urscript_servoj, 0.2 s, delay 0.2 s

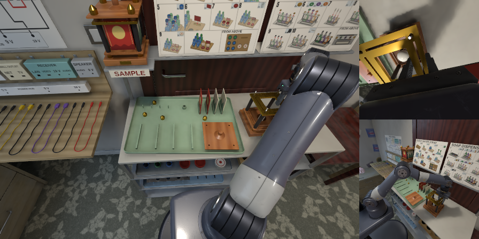R joints 39 51 51 0 78 -41, 515 -374 160, 0 -1 -100, 3 -100 1, 35. Torso joints 491. Base. Camera 17 148 691, 62 -3 -78, -6 -100 0
servoj([0.6874, 0.8870, 0.8829, -0.0038, 1.3669, -0.7162])
rq_move(175)
set_torso([0.491])
set_base([0.000, 0.000, 0.0000])

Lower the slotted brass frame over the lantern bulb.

servoj([0.6867, 0.8875, 0.8834, -0.0046, 1.3671, -0.7147])
rq_move(149)
set_base([0.000, 0.000, 0.0001])
